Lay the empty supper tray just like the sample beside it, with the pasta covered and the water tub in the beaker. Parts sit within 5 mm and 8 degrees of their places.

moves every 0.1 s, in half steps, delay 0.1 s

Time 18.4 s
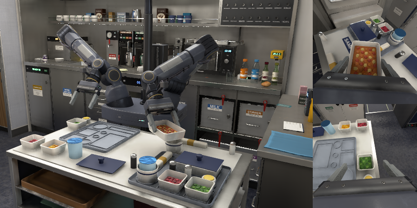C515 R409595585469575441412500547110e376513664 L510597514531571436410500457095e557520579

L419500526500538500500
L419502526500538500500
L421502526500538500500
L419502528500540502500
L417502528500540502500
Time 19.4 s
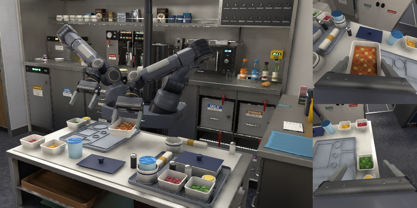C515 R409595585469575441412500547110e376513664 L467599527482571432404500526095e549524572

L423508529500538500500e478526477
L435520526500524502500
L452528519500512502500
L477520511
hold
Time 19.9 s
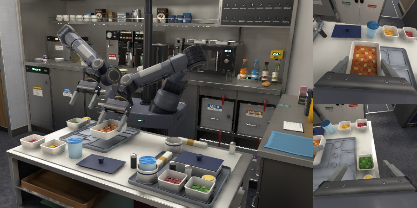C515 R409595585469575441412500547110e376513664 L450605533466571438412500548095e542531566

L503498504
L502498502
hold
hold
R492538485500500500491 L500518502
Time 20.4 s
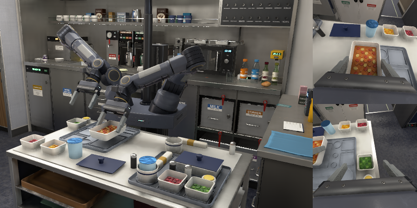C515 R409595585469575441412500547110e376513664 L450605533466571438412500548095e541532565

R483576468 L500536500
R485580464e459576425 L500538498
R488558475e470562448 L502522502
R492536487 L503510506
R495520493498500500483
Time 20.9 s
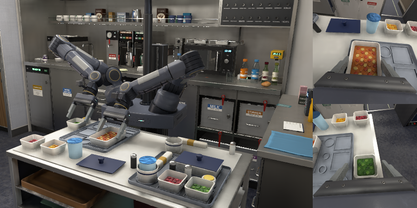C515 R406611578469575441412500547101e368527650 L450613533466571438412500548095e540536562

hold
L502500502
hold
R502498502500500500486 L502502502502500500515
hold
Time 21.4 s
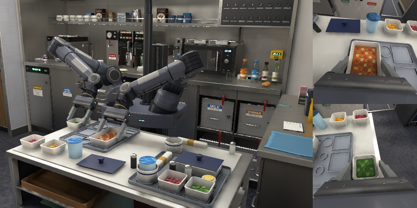C515 R405613577469574441412500547077e367529648 L450613533466571438412500548095e539537562

hold
hold
R500500500500500500494
hold
R502496500 L500494502
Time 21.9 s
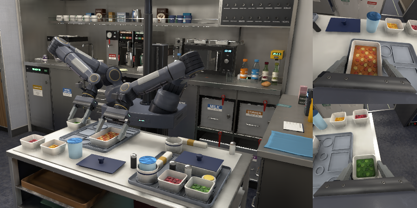C515 R405613577469574441412500547074e367529648 L450614533466571438412500548110e539537562

R503476490 L503468506
R506454475 L510440511500498500460
R511450448 L536424511500494500460
R515460423 L563432505500490500460e554446549
R521470404 L592456495500484500500e566454553
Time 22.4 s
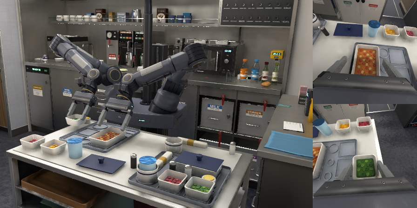C515 R406605569469575441412500547074e370526648 L455601534468571437411500545104e543529567

R521478404 L609482486502478500460e566464553
R521486404 L617492483502474500465e563468558
R519492408 L621494483500472500500e558468562
R514506429 L617496483500474500500e548468564
R509516450 L619496485502474500500e542466569
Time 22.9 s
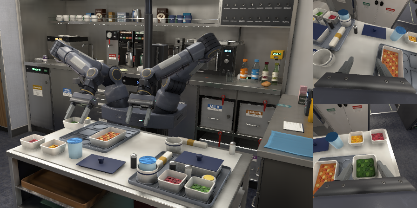C515 R411602544469575441412500547074e376532631 L484597530482572433403499525061e560518583

R504516475 L619494485502474500500e532466570
L617494485500474498500e522468568
L619494485500474498500e514468567
L617494487502474500500e507472560
L619494485502474500500
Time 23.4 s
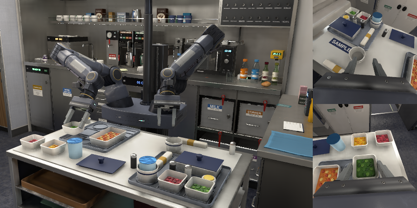C515 R412604539469574441412500547074e378536625 L515596526498573431400499502048e568509602

L619494485502474500500
L619494485500474500500
L615494487500474500500
L615494487502474498500
L615494487502474498500e508502511
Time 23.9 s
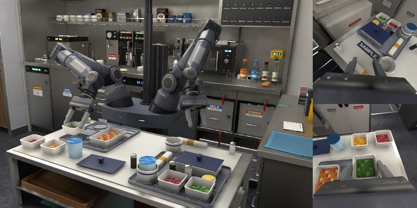C515 R412604539469574441412500547074e378536625 L546595522514574434402499479048e567503614

L615496487502474500500e515508506
L611500488500476500500e520512499
L585512486500484500500
L557526488500490500500
L529522492
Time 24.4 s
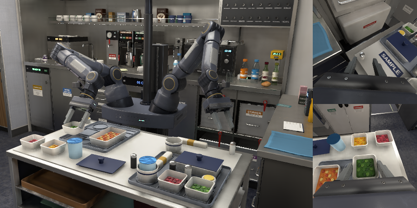C515 R412604539469574441412500547074e378535625 L574598517526575439408499460048e572506614

L510508499
hold
hold
L498498502
hold
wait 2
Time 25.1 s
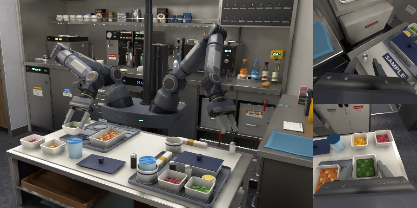C515 R412604539469574441412500547074e378536625 L575599516527574439409500459048e573507613

hold
hold
L498496502
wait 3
R501518504500502500500 L504528487
R499534504 L508556473
R500534502 L511566466
R498522502 L510552472500500498483
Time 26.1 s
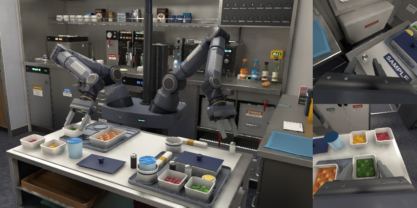C515 R412608539468575441412500548074e378537624 L576605513527574439409500459048e577512608

R501514504 L508536485
R498506502 L503520493
hold
L500500502
hold
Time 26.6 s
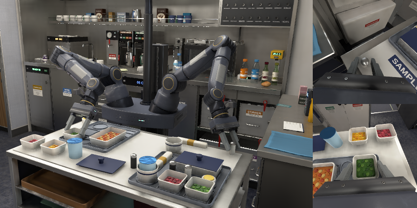C515 R412612539468574441412500548074e377539623 L578614509528574439409500459031e582521602

R498500502500500500517 L500498502500500500487
hold
hold
hold
L498498502500500500495
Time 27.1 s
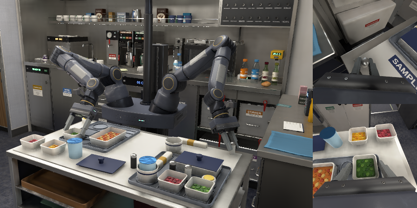C515 R412612539468574441412500547090e377539623 L578614509528574439409500459021e582521602

hold
R501482506 L496482503e499494508
R501456510 L492452503
R482438505498500502510e494474525 L475432510498504500500
R452438489 L442426516498508500500
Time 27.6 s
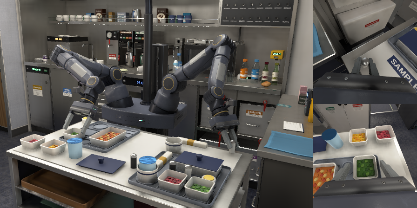C515 R413608539468575441412500548091e378537624 L578610509528574439409500459021e581518603

R422450475496500501500 L414442522500512500500
R408466467494498501500 L397468525502518500500
R402476462494498503500 L389488528500522500500
R401482460496498503500 L387496528500522500500e489494494
R416494466496498503500 L389498528500522500500e494502487
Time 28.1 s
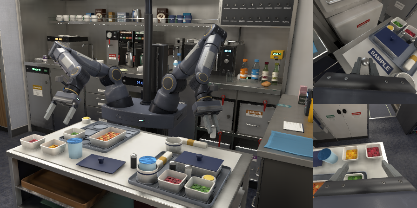C515 R391597531467572439412500547101e371535634 L553599515518574435404500473021e571508608

R435512471 L385496529500522500500e493504481
R465520483 L387496528500522502500e490506475
R485514492 L385498531500522502500e491510469
R498502498 L389498530500522500500e490514461
L387496530500522500500e485518454
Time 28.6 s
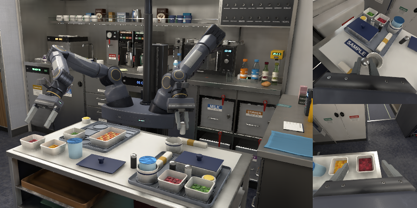C515 R379599525467571438411500546101e369539633 L526598521506574433400500491021e570509603

L389496530500522500500e482522448
L385496531500522500500
L387496528500522500500
L385498531500522502500
L387498530500522502500e455530438
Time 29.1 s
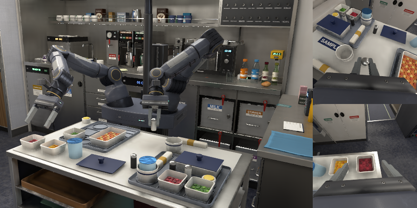C515 R379599525467571437411500546101e370539633 L493598529492574434401501513021e561515587

L389496530500522500500e449532439
L385496531500522500500e439530440
L389496530500520502500e432526449
L387496532500522502500e427528454
L389496532498522500500e425528458
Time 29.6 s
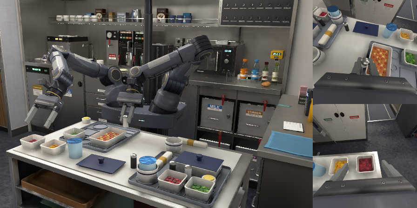C515 R379599525467571437411500546101e370539633 L462597537479575437405500532021e545523572

L391502530498522500500
L393512530500520500500
L415526524500516500500
L444540518
L473540510500502502500
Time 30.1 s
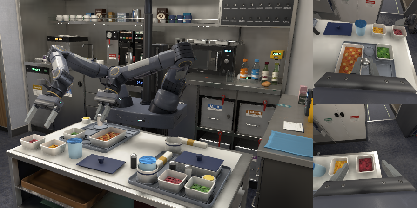C515 R379599525467571437411500546101e370539633 L436601544469574441412501547021e525530564

L492520503
L502504502
hold
L502498502
hold
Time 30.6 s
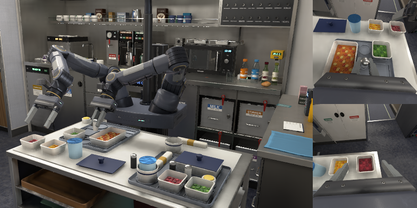C515 R379599525467571437411500546101e370539633 L434605545468574441412500547021e523532563

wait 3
L504500501
hold
hold
L502498500
hold
R500502500 L502500502
R497526490 L502516502
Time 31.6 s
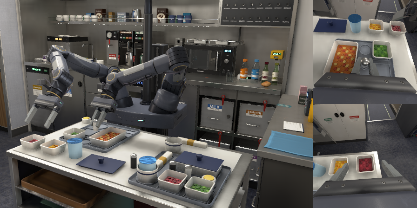C515 R379599525467571437411500546101e370539633 L434606545468574441412500547021e524532563

R493554479500502500500 L500532502e492528487
R488562473 L500534500
R486556474498500500483 L500524502
R491536483498500500500 L503512504
R497520492 L503506504
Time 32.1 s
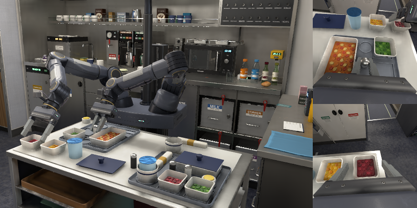C515 R376613519467571437412500547101e370548627 L434613545468574441412500547021e522537561

R500506498 L502502502
R500500500
hold
R502498502500500500486 L500498502500500500510
hold
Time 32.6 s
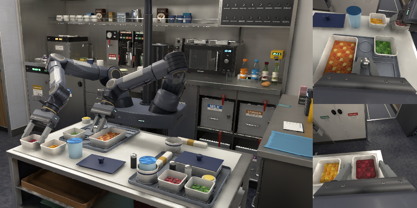C515 R376614518467571437412500547077e370549626 L434613545468574441412500547021e522537561

hold
hold
R502494502500500500494 L502494502
R505470503 L505472505
R507444507 L508444511
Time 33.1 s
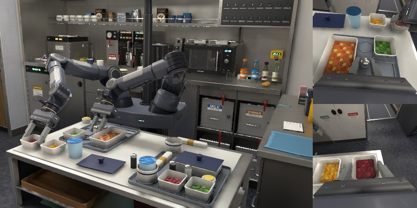C515 R376612519467571438412500547074e370548626 L434611545468574441412500547031e522536562

R521430519e500468516 L514416512
R537436531 L521410503500500500508
R551452543 L538432472502506498500e564468523
R557472548 L556464443504512497500e583490514
R562486552 L566488424504514497500e586504510
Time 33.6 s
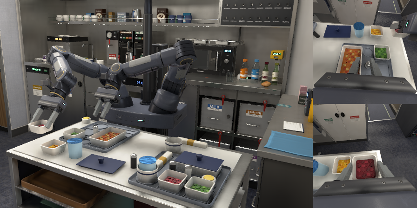C515 R386599527467570437412500547074e371538632 L442594540467576444414500551031e536526568

R566492553 L569496419504516497500e580510511
R564496553 L567502422504516497500e570516510
R564496553 L565500420503514495500e561522505
R563496556 L565500420503514495500e555530500
R563496556 L567500420503516495500e550538497
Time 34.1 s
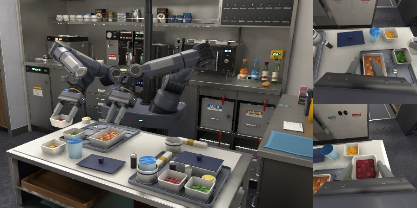C515 R403598541467570437412500547074e373532634 L460594519462579451422501562039e555530570

R565496555 L569502419504516497500
R565498555 L567500420503516495500
R563506556 L567500420505516495500
R560518552 L566500422503516495500
R544534538 L566504422503516495500
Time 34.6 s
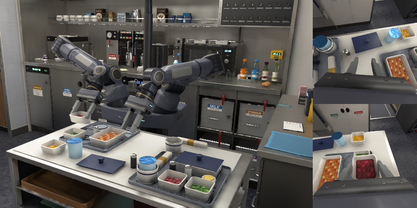C515 R419599555467570437412500547074e378528632 L477594497459582461431500573039e564542568

R527542522 L562508424503514495500
R510530511 L540518442502510498500
R503512506 L520528459
L507522481
hold
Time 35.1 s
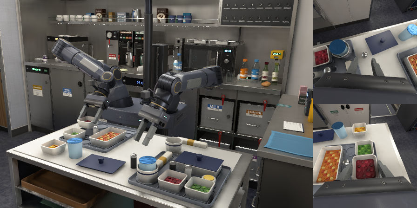C515 R423606558467571437412500547074e379530627 L487599483457584466437499578039e562552564

hold
hold
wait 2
L498498502
L496498503
hold
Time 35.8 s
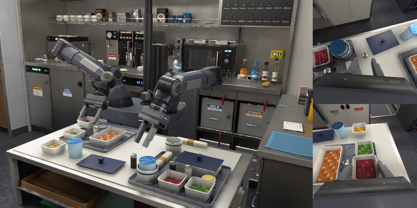C515 R423605558467571438412500547074e379530627 L487599483457584465437500578039e562552564

hold
hold
R500512502500502500500e497516490 L500496502500500500509
R498526502 L496502503
R498528502 L483526496
R501522504 L470552488
